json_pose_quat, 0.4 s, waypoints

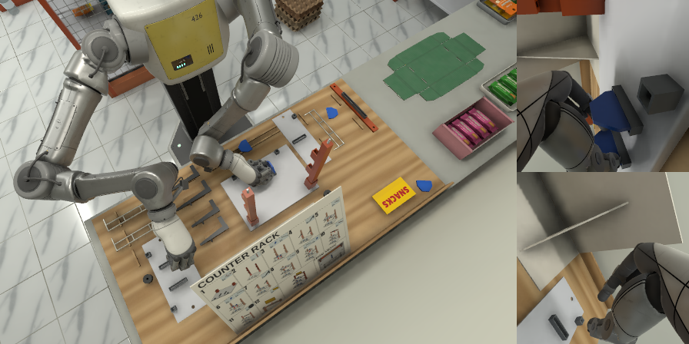R 661 -347 937, 20 -46 -86, 97 19 13, 13, tips 15 30 134, 17 72 136, 7 47 80, -11 43 71. L 538 20 828, 3 83 -56, -100 0 -5, 21, tips 14 -22 134, 18 -68 135, 7 -49 67, -11 -47 60. Base. Camera 839 -190 1701, -33 19 -92, 54 84 -2
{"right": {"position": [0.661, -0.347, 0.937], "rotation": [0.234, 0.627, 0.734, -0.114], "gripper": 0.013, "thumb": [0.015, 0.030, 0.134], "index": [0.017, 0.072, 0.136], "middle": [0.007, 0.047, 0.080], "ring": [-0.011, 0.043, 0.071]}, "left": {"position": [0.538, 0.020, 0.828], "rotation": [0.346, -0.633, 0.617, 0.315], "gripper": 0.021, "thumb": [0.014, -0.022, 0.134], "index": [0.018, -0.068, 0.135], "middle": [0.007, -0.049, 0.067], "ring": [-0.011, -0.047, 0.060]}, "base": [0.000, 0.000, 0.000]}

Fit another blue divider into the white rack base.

{"right": {"thumb": [0.015, 0.029, 0.134], "index": [0.016, 0.072, 0.136]}, "left": {"position": [0.538, 0.020, 0.844], "rotation": [0.346, -0.632, 0.619, 0.314], "gripper": 0.006, "thumb": [0.015, -0.041, 0.129], "index": [0.020, -0.050, 0.128], "middle": [0.007, -0.049, 0.068]}}
